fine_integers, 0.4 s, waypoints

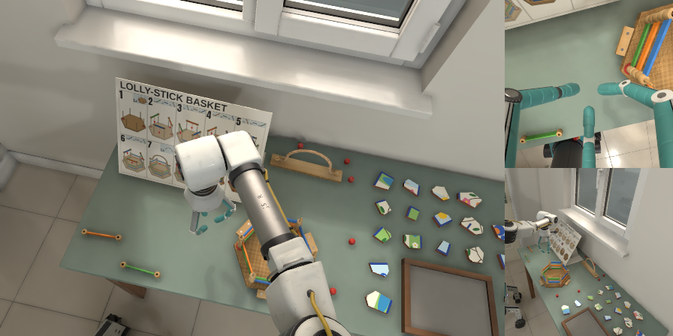R 545 -158 140, -1 -2 -100, -57 -82 2, 27, tips 0 -20 200, 17 10 199, -18 10 199. Base. Camera 287 -320 972, 46 12 -88, 36 -93 6
54471,-15817,14045,29792,-9418,-5,2709,0,-2005,19965,1656,1001,19907,-1760,1037,19915,0,0,0

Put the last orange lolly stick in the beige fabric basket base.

47954,-281,13156,27349,-15277,6,2729,0,-2086,19926,1681,1025,19915,-1754,1058,19923,0,14,0
